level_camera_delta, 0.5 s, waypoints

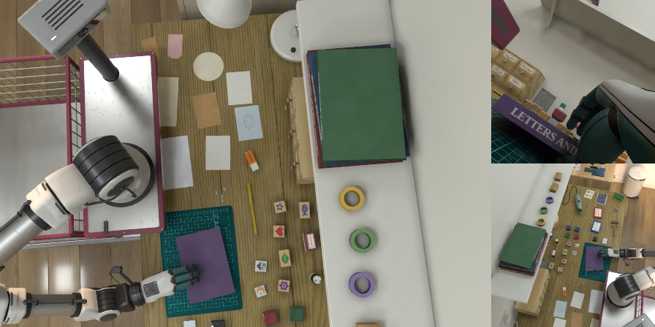R -160 1338 -90, 73 64 24, 61 -77 20, 37, tips 16 19 124, 21 71 126, 3 71 125, -13 72 122. Camera 1376, 0 99 16, 100 0 0

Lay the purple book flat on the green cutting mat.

R482499495500500500495t499505500i500500500m500500500r500500500
